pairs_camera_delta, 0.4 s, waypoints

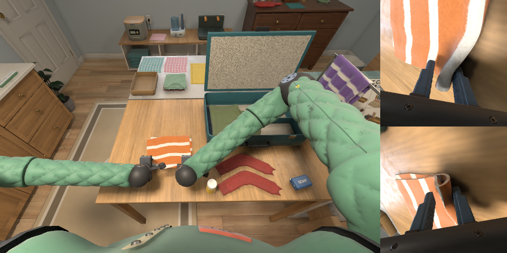R -16 190 857, 0 0 100, 1 100 0, 28. L -203 192 857, 0 0 100, 1 100 0, 28. Base. Head 0 52. Camera 1621, -1 -62 -79

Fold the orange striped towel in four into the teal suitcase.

R: position x=+0 y=+5 z=-12 rotation rx=-0.4 ry=+0.3 rz=-0.2 grip=+4 | L: position x=+1 y=+4 z=-12 rotation rx=+0.1 ry=-0.1 rz=+0.1 grip=+4 | base forward=+0 left=+0 turn_left=+0.0 | head pan=-0.1 tilt=-0.1
